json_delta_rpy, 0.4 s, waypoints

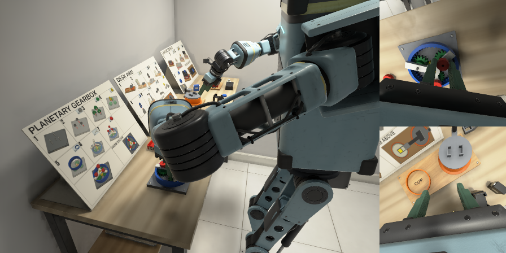R 407 -395 123, 46 -16 -87, -34 -94 -1, 60. L 377 191 60, -1 0 -100, 45 89 -1, 25. Base. Camera 160 769 576, 23 -84 -49, -96 -27 0

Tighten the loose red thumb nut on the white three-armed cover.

{"right": {"position": {"x": -0.2, "y": 0.0, "z": -0.3}}, "left": {"position": {"x": 0.0, "y": 0.0, "z": 0.9}, "rotation": {"roll": 0.0, "pitch": 0.0, "yaw": -1.2}, "grip": 0.36}}
